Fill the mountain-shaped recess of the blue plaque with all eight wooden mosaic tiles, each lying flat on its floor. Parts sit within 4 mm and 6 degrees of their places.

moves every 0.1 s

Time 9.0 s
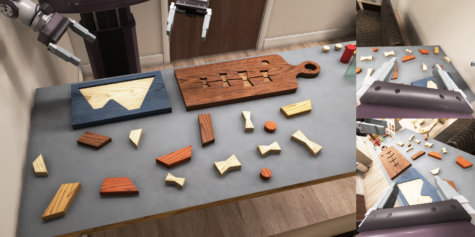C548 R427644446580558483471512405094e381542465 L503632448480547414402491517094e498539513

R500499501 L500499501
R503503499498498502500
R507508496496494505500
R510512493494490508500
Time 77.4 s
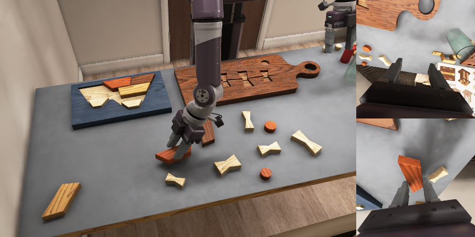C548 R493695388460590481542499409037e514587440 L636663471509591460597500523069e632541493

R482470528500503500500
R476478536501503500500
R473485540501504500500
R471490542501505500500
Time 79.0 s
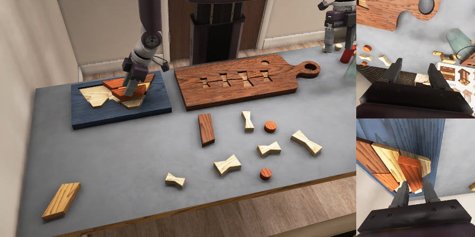C548 R451689451457590489523500403037e482569468 L636663471509591460597500523069e632541493

R499502503500500500500
hold
hold
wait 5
R500500502
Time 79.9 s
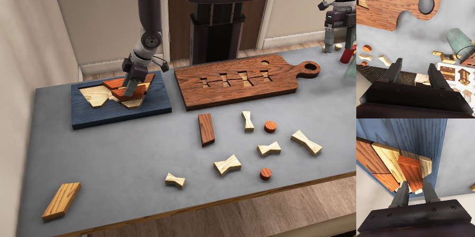C548 R451689451457590490523500403037e482569468 L636663471509591460597500523069e632541493

R500502502500500501500
R500504502
R501506501
R500507501
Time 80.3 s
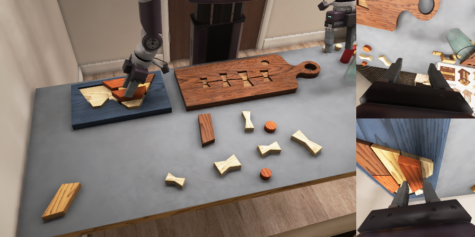C548 R451691451457590490523500403037e482572468 L636663471509591460597500523069e632541493

R500508501
R500508501
R501506501
R501503501
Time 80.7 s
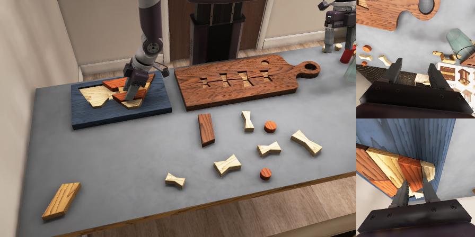C548 R451695451457590490523500403037e482575467 L636663471509591460597500523069e632541493

R501501501500500500510
R500500502500500500507
hold
R500499501
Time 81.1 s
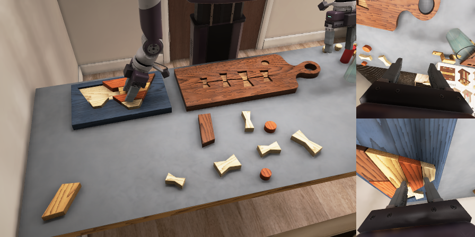C548 R451696451457590490523500403044e481576467 L636663471509591460597500523069e632541493

hold
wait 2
R503486500500498500500
R507473498500496500500
R517477494500491499500
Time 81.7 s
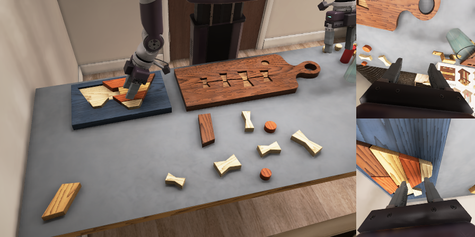C548 R452690450457590488526500404044e483570468 L636663471510591460597500523069e632541493

R526488490500485499500
R529494487500482499500
R530496486500482499503e519496504
R530498486500482499500
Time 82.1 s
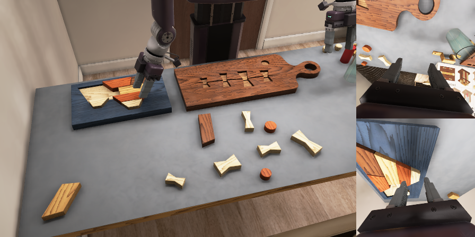C548 R464687445462590479549500413044e491566469 L636663471509591460597500523069e632541493

R530498487500482499507
R530499488500482499500
R530500487500482499504
R531500487501482499500
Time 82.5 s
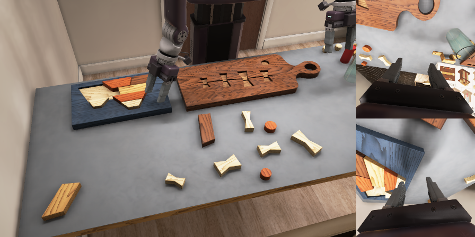C548 R478687439469590470570500429055e498566469 L636663471509591460597500523069e632541493

R531500487501482498505
R531501487500482498500
R531501487500482499503
R531501487501482499500
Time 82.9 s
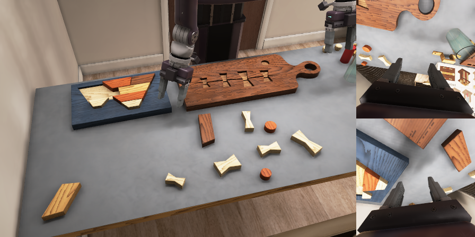C548 R491687434479591465587501450063e505567468 L636663471509591460597500523069e632541493

R531502487501482499504
R531503487500482499500
R531503486500482499500
R532503487501482499500
